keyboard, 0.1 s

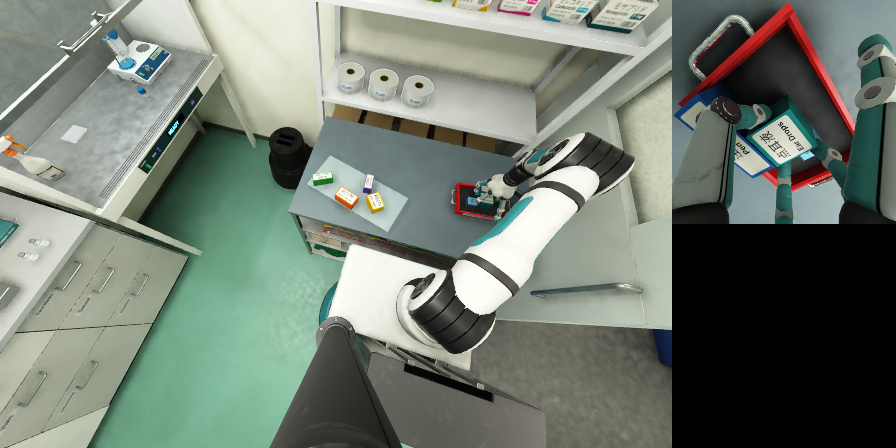R 656 878 458, 0 100 0, -98 0 20, 60, tips 0 -36 147, 104 -34 136, 22 32 147, -23 31 146, -104 -33 136. Base. Camera 932, 0 93 36, 100 0 0

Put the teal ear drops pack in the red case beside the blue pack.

> thumb 0 -1 0 index 1 0 0
